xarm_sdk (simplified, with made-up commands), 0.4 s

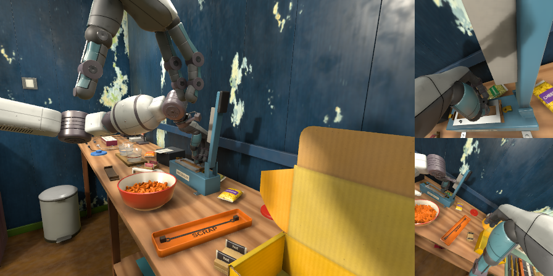R 576 -353 360, 0 0 -100, 100 0 0, 119, tips 21 -14 152, 30 130 154, 6 130 155. L 933 25 107, 0 0 -100, -94 -34 0, 14, tips 20 -42 153, 33 -77 154, 9 -75 154. Base. Camera 472 -652 345, 58 79 -18, 81 -59 2
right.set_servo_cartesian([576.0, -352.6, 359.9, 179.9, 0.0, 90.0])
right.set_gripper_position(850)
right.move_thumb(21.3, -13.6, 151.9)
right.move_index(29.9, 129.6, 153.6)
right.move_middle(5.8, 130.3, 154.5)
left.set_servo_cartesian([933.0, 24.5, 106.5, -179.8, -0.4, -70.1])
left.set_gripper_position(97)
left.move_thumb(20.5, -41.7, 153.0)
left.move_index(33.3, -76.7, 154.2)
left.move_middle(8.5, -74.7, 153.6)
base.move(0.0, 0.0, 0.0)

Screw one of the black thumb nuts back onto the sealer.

right.set_servo_cartesian([577.4, -352.5, 359.2, 180.0, 0.0, 90.0])
right.move_thumb(21.2, -13.5, 151.9)
left.set_servo_cartesian([932.3, 23.0, 103.5, -180.1, -0.1, -70.1])
left.set_gripper_position(0)
left.move_thumb(22.3, -61.2, 146.8)
left.move_index(31.8, -66.4, 151.2)
left.move_middle(8.2, -67.6, 150.8)
base.move(0.1, 0.0, 0.0)
